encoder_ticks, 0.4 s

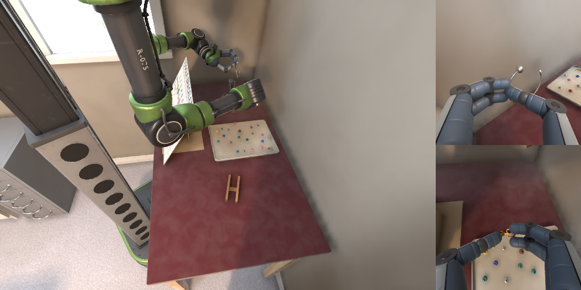R joints 1 -5 92 48 -99 19, 476 -81 141, 46 48 -75, 81 -57 13, 10, tips 0 -18 128, 12 10 131, -12 8 131. L joints 6 14 66 65 -91 -29, 629 64 231, 63 -77 -14, -72 -51 -47, 0, tips 0 3 129, 12 -6 132, -12 -6 132. Torso joints 784. Base. Camera -38 -600 732, 42 49 -77, 78 -63 2
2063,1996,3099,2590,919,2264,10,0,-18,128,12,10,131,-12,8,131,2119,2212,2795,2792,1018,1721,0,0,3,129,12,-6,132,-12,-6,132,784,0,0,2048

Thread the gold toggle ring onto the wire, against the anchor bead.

2042,2043,3086,2745,1022,2185,0,0,-16,128,12,7,129,-12,6,130,2119,2212,2795,2793,1018,1721,0,0,0,128,12,-2,129,-12,-2,129,784,0,0,2048
